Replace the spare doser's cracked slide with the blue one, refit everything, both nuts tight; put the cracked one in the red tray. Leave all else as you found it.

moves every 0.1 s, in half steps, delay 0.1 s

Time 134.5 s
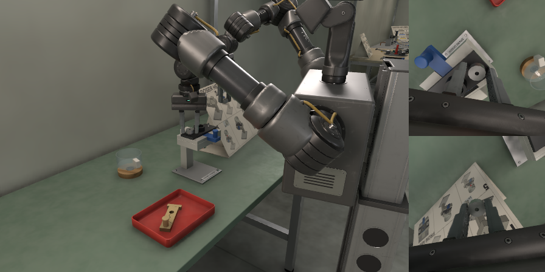C523 R524590553500600500412500452027e578505582 L492601499500600500400500495035e488518438

L501500498500428500500
L500500500500470500500
hold
L500498500500500500481
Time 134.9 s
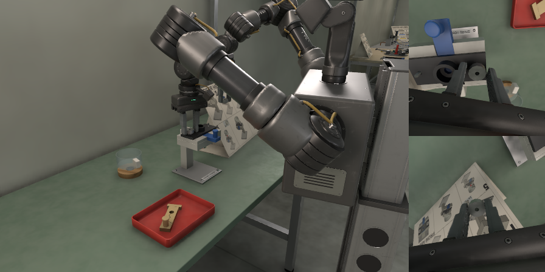C523 R524590553500600500412500452027e578505582 L491601499500600500417500445035e488519438

hold
hold
hold
hold
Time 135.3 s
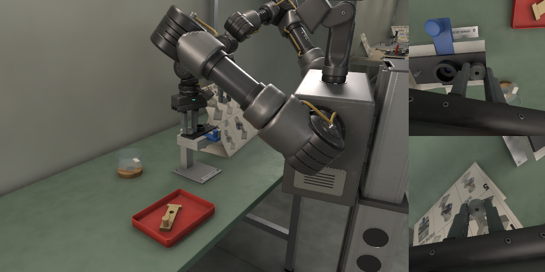C523 R524590553500600500412500452027e578505582 L491601499501600500417500444025e488519438

hold
L500500500500546500500e508488498
L500500500500594500500
L500500500500616500500
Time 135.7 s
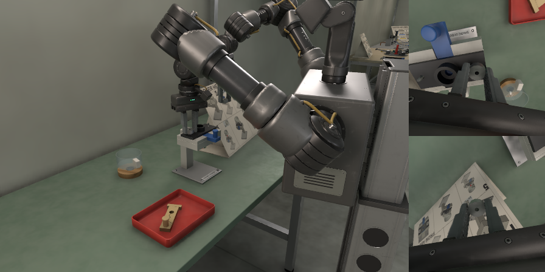C523 R524590553500600500412500452027e578505582 L491601499500600500407500462025e488518438

L500500500500620500500e519478499
L500500500500620500500
L500500500500620500500
L500500500500620500500e520478502
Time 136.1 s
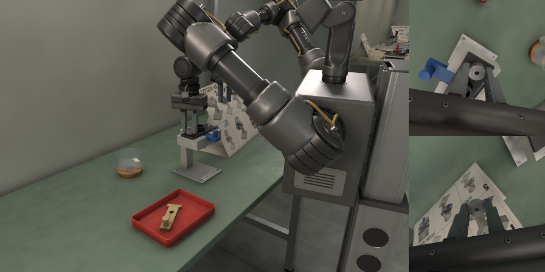C523 R524590553500600500412500452027e578505582 L492601499500600500410500543025e492514438

L500500500500618500500
L500500500500618500500
L500500500500618500500e523478504
L500500500500620500500
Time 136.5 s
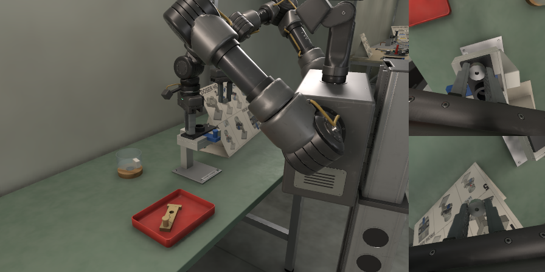C523 R524590553500600500412500452027e578505582 L492601499500600500472500596025e495510438

L500500500500620500500
L500500500500620500500
L500500500500618500500e527480508
L499500502500618500500
